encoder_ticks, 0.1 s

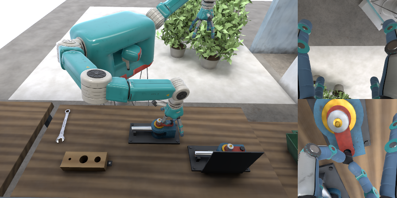R joints 93 32 -88 78 101 -76 -13, 502 -76 112, -3 4 -100, 26 97 3, 12, tips 0 -14 111, 85 0 118, 0 12 111, -79 0 121. L joints 143 100 -114 121 -57 98 -46, 309 372 349, 0 0 -100, 0 -100 0, 126, tips 0 73 123, 73 0 123, 0 -73 123, -73 0 123. Torso joints 461. Base. Camera 758 -487 727, -50 50 -70, 70 72 1
3101,2415,1051,2938,3201,1179,1902,12,0,-14,111,85,0,118,0,12,111,-79,0,121,3676,3186,746,3428,1401,3166,1526,126,0,73,123,73,0,123,0,-73,123,-73,0,123,461,0,0,2048

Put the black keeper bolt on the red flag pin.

3097,2411,1049,2935,3197,1182,1902,0,0,-9,107,85,0,117,0,5,106,-79,0,121,3676,3185,746,3427,1401,3166,1526,126,0,73,123,73,0,123,0,-73,123,-73,0,123,461,0,0,2048
